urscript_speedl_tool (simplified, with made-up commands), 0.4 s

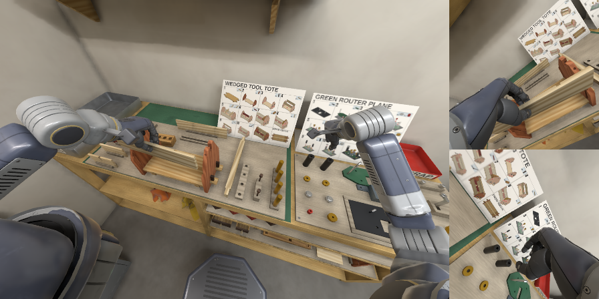R 398 413 393, 35 94 3, 11 -7 99, 11, tips 15 29 124, 15 66 125, 7 43 74, -10 40 66, -21 39 59. L -235 355 328, 2 99 11, -27 11 -96, 5, tips 15 -36 125, 25 -55 126, 6 -56 125, -10 -43 56, -22 -42 51. Base. Head 9 49. Camera 625, 0 75 66, 100 0 0

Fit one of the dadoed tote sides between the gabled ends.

right: speedl(in_tool([0.001, 0.001, 0.000, 0.00, 0.00, 0.00]), a=5)
right: rq_move(225)
right: set_thumb([0.000, 0.000, 0.000])
right: set_index([0.000, 0.000, 0.000])
right: set_middle([0.000, 0.000, 0.000])
right: set_ring([0.000, 0.000, 0.000])
right: set_little([0.000, 0.000, 0.000])
left: speedl(in_tool([-0.003, 0.018, 0.124, 0.12, 0.01, -0.01]), a=5)
left: rq_move(255)
left: set_thumb([0.000, 0.000, 0.000])
left: set_index([0.000, 0.000, 0.000])
left: set_middle([0.000, 0.000, 0.000])
left: set_ring([0.000, 0.000, 0.000])
left: set_little([0.000, 0.000, 0.000])
set_base([0.000, 0.000, 0.000])
set_head([0.00, 0.00])
